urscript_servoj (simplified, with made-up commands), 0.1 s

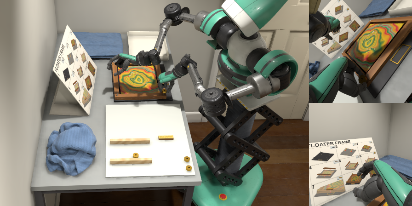R joints 66 76 -80 124 0 -81 147, 546 -362 152, 74 0 -67, 28 -91 31, 34, tips 15 23 124, 24 72 125, 6 72 125, -10 40 66, -21 39 60. L joints 79 -4 -98 102 35 -75 74, 315 -228 57, 0 0 -100, -77 64 0, 10, tips 15 -29 124, 15 -63 125, 6 -45 63, -10 -43 56, -22 -42 51. Torso joints 235. Base. Camera 1194 1163 1300, -40 -67 -63, -88 46 7
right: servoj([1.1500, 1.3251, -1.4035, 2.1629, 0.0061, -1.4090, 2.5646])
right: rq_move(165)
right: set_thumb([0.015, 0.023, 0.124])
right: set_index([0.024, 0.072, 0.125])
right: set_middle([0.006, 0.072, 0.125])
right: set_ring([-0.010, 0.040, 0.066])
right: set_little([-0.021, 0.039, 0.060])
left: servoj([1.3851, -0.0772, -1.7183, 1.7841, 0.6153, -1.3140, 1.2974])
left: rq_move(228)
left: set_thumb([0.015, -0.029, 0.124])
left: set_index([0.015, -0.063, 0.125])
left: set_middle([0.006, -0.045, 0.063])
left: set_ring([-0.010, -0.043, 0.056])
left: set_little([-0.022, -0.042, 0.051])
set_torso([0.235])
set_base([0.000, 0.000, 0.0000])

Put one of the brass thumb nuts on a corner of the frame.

right: servoj([1.1492, 1.3243, -1.4042, 2.1618, 0.0051, -1.4086, 2.5654])
right: set_ring([-0.010, 0.040, 0.065])
right: set_little([-0.021, 0.039, 0.059])
left: servoj([1.3430, -0.0712, -1.7047, 1.7782, 0.5834, -1.3240, 1.2725])
left: rq_move(255)
left: set_thumb([0.016, -0.040, 0.121])
left: set_index([0.017, -0.053, 0.122])
left: set_little([-0.021, -0.041, 0.051])
set_base([0.000, 0.000, -0.0002])
